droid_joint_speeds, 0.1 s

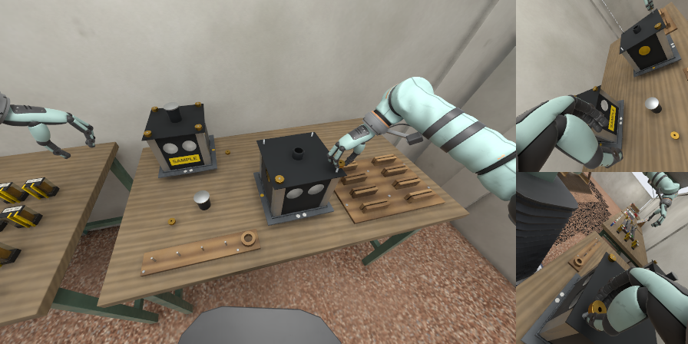R joints 66 59 -45 81 145 -104 -33, 509 -221 1020, -1 0 -100, -16 99 0, 15, tips 12 26 104, 18 52 105, 3 54 105. L joints 64 112 -55 104 144 -65 -10, 438 423 1122, 0 0 -100, -82 57 0, 36, tips 13 -15 105, 18 -63 106, 3 -64 105. Torso joints 268. Base. Head 2 42. Camera 128 3 1394, 67 2 -74, 3 -100 0

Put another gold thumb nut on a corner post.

[-0.02, -0.03, 0.00, -0.01, -0.04, 0.02, -0.02, 0.99, 0.000, 0.000, 0.000, 0.000, 0.000, 0.000, 0.000, 0.000, 0.000, 0.00, 0.00, 0.00, 0.00, 0.00, 0.00, 0.00, 0.55, 0.000, 0.000, 0.000, 0.000, 0.000, 0.000, 0.000, 0.000, 0.000, 0.000, 0.000, 0.000, 0.00, 0.00, 0.00]
